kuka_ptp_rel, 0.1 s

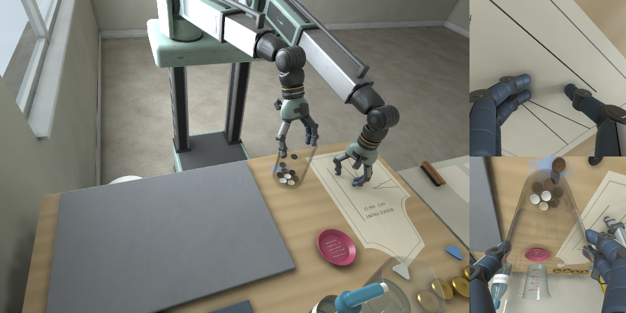R joints -20 91 121 -2 -64 -86, 667 41 143, 44 12 -89, -28 96 0, 91, tips 0 -55 146, 12 53 147, -12 53 147. L joints 6 82 262 0 -82 31, 725 236 17, 1 0 -100, -80 -60 0, 42, tips 0 30 145, 12 -29 146, -12 -29 147. Torso joints 701. Camera 1142 -363 679, -64 28 -72, 31 95 9

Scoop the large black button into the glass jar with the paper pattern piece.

R: PTP_REL {A1 0.00, A2 0.52, A3 -1.2, A4 0.01, A5 -0.52, A6 -0.02}
R: GRIP(76.0)
L: GRIP(42.6)
